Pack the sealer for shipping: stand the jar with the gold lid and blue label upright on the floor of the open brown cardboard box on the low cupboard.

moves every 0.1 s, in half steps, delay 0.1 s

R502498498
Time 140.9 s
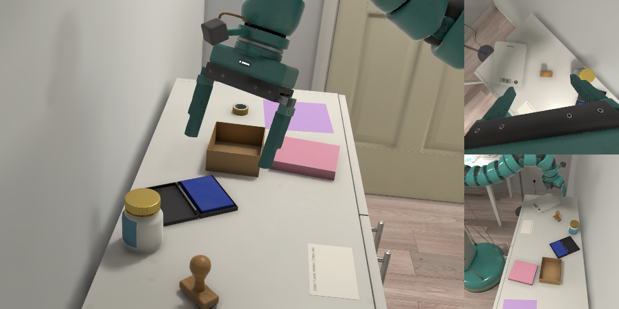C530 R508600429476592468419499558110e576556449

R498500502500502502500
R492506510498504504478
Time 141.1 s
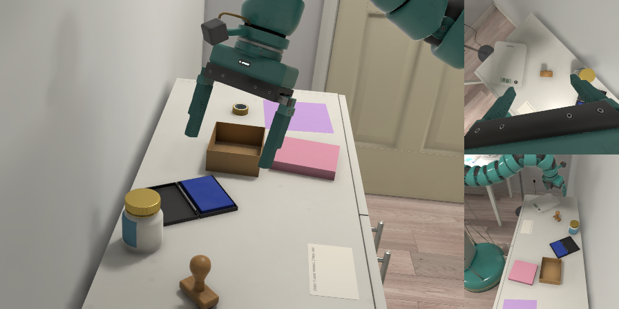C530 R508600429476592468419499558110e576556449

R482516522494510506500
R469526535492516510500e501530532
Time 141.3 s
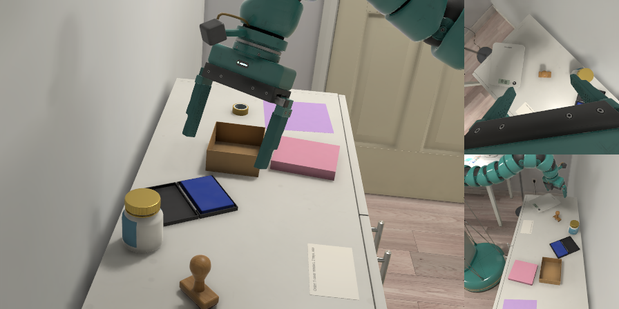C530 R506601430474591467420498560110e576556450

R461536549490522512500e499554554
R451546563488528516500e500574572
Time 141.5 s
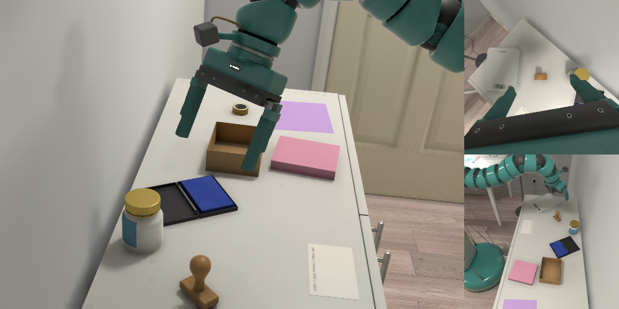C530 R502605434468589466424498565097e576559453

R449550567486530518500e498584580
R451552567486528518500e502588586
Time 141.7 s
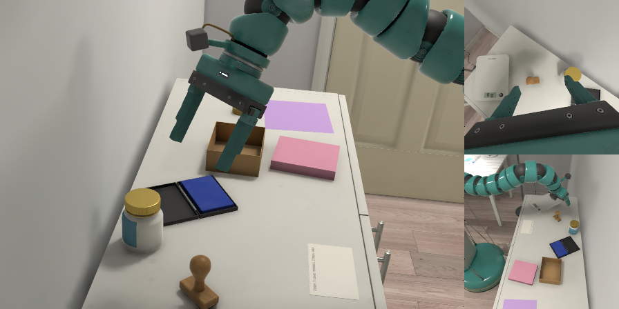C530 R496610441460585466432497573088e576566460

R459558563486528518500e508594584
R463562559484528518500e513586568
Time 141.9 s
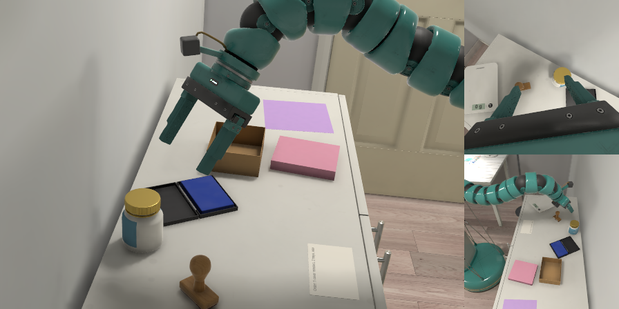C530 R491616449451581467440497580088e576575469

R471558547486524516500e515568542
R479552536490520512500e515554526
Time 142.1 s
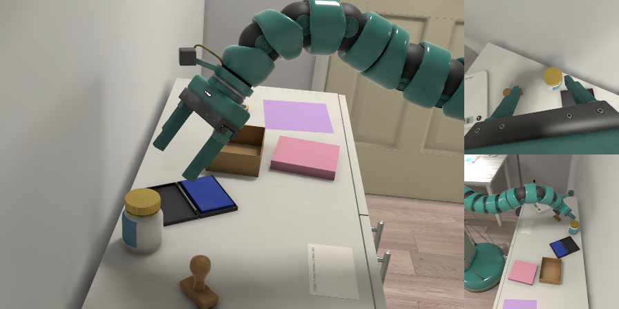C530 R486624456442575468450499586088e578587478

R490542520492514508500e514542516
R496528508494510506500e512530508
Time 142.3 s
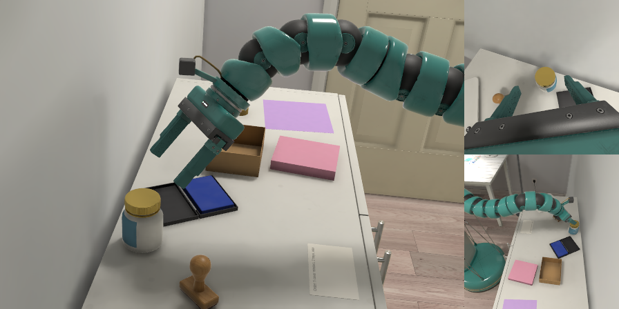C530 R485628458439573469454499589088e579590479

R500514502498506504500e508516500
hold
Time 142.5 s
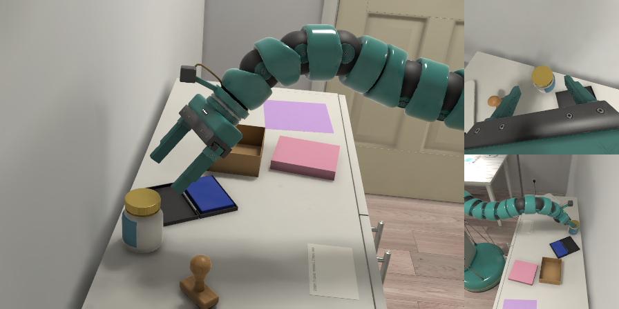C530 R484630459437571469457500590088e581593480

hold
hold
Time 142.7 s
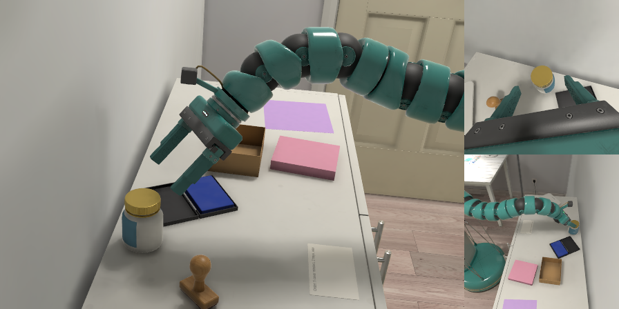C530 R485630459436571469457500590088e581594480

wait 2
R504498496
R504498494
hold
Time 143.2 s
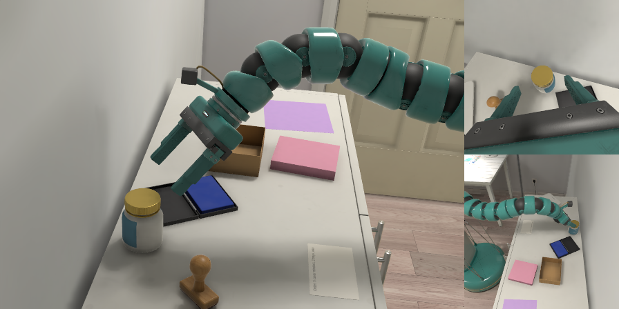C530 R485630458436571469457500590088e581594480

hold
R500500498
R494506496
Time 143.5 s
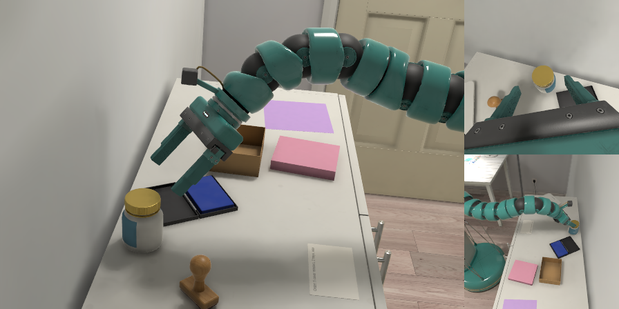C530 R485630458436571469457500590088e581594480

R486516492
R474528485
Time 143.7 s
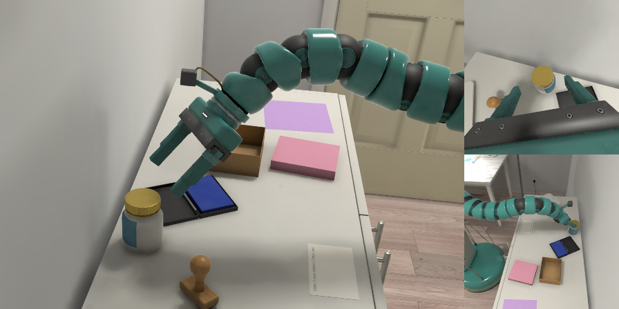C530 R484631458436571469457500590088e580594479

R464534481
R466536479
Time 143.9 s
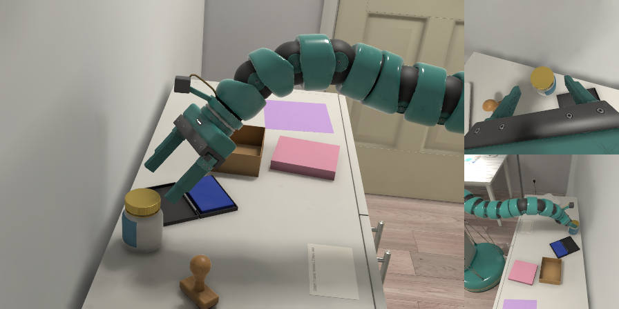C530 R481634457437571469457500590088e578594476

R472528483
R484520490
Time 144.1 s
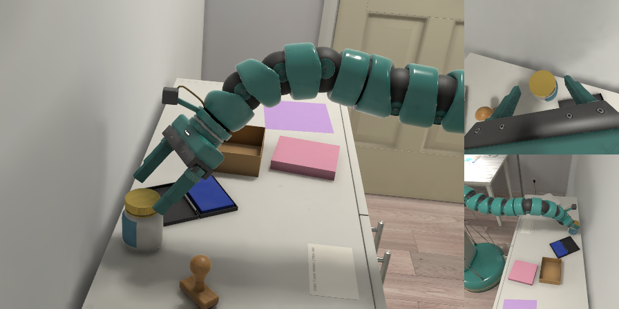C530 R477639455437571469457501590088e574593472

R490510492
hold
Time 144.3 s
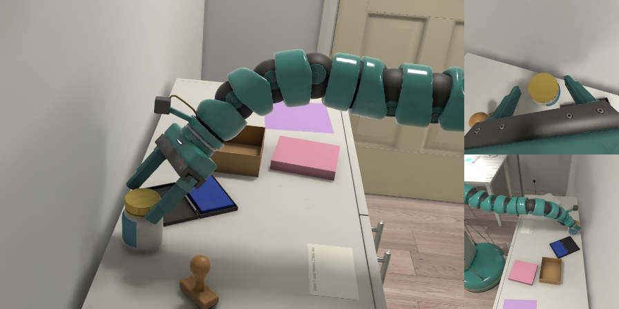C530 R475642454437571469457500590088e571592469

hold
R502498498500500500494
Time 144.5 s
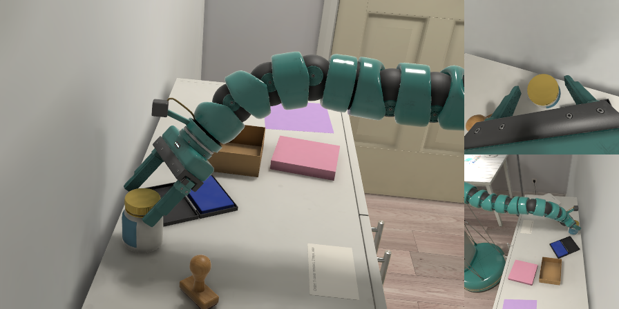C530 R474642453436571469457500590088e571592469

hold
hold
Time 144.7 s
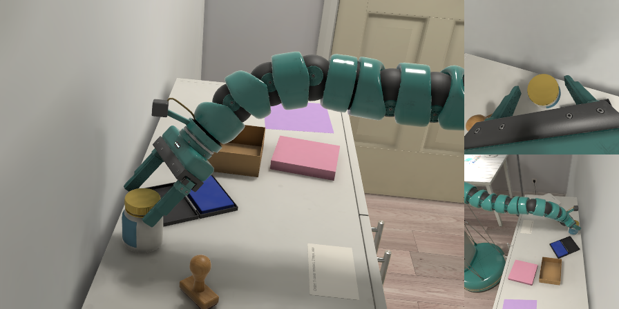C530 R474642453437571469457500590088e571592469

R502498498502500502494
hold
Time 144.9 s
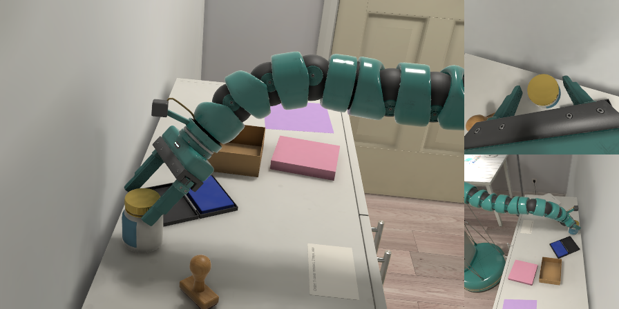C530 R474642453436571469457500590076e571592469

R502498498500500500494
hold
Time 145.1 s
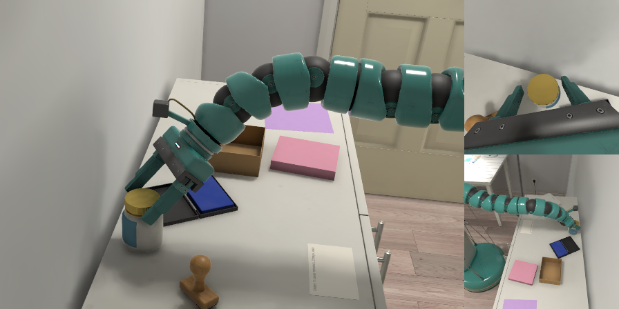C530 R474642453436571470457499590070e572593469

R502496498500500500494
hold
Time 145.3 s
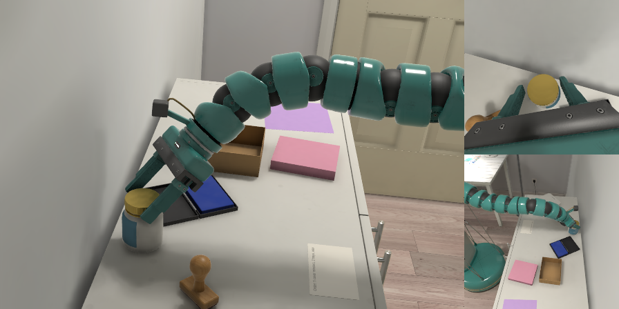C530 R474642453436571470457500590064e571592469

R502498498500500500494
hold
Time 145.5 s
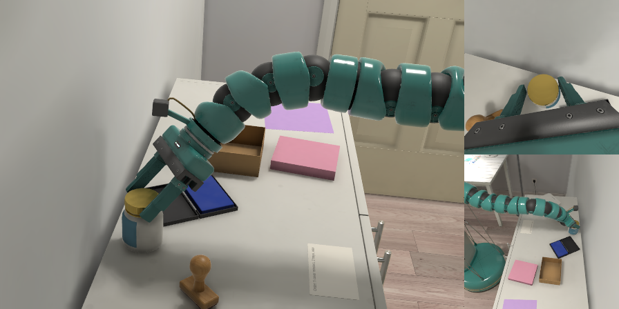C530 R474642453436571470457500590058e571592469

R502498498500500500494
hold
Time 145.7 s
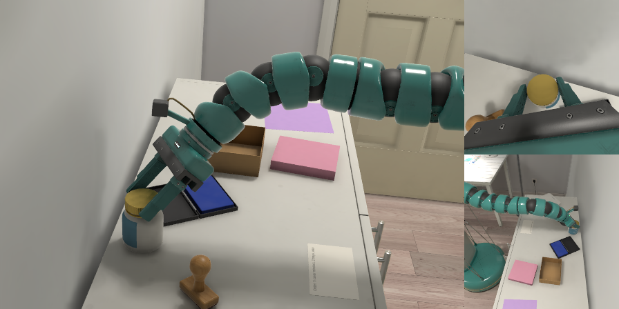C530 R474642453436571469457500590055e571592469

R502498498500500500494
hold
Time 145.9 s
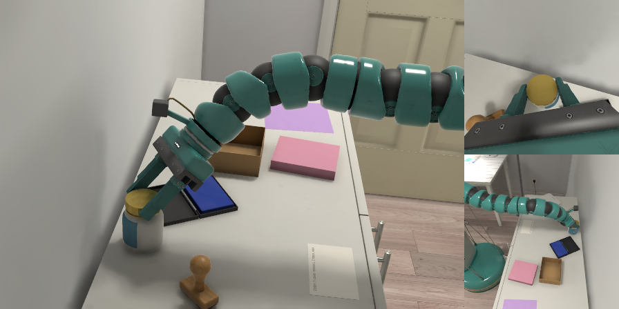C530 R474642453436571469457500590055e571592469

hold
hold
